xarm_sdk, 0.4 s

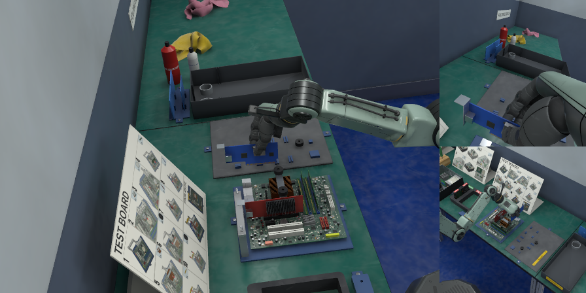R 672 1 148, 36 7 -93, 21 -98 1, 3, tips 20 45 148, 30 67 150, 7 67 150, -13 50 68. Base. Camera 490 1070 991, 20 -77 -61, -98 -16 -12
arm.set_servo_cartesian([672.4, 0.8, 148.1, 179.5, -21.5, 12.1])
arm.set_gripper_position(22)
arm.move_thumb(19.5, 44.8, 148.4)
arm.move_index(30.5, 67.1, 149.5)
arm.move_middle(7.4, 66.5, 149.5)
arm.move_ring(-13.3, 50.4, 67.8)
base.move(0.0, 0.0, 0.0)

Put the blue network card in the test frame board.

arm.set_servo_cartesian([633.9, 91.5, 172.1, 179.8, -22.1, 12.5])
arm.set_gripper_position(0)
arm.move_thumb(21.6, 67.8, 139.4)
arm.move_index(28.3, 55.8, 144.9)
arm.move_middle(7.1, 54.8, 144.3)
arm.move_ring(-14.3, 51.3, 67.1)
